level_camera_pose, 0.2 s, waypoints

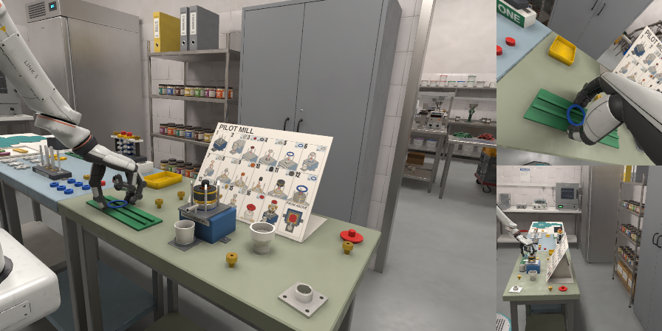R -389 343 829, 1 100 0, 72 -1 69, 57, tips 21 25 176, 34 100 178, 9 108 178, -14 57 86, -30 57 78. Base. Camera 371, 1 25 97, 100 -5 0
R403586457501600500572499569057t500500500i500500500m500500500r500500500l500500500 B500500500

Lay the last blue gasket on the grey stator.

R403586457501600500572499569043t501508498i499496499m500496499r500501497l500501498
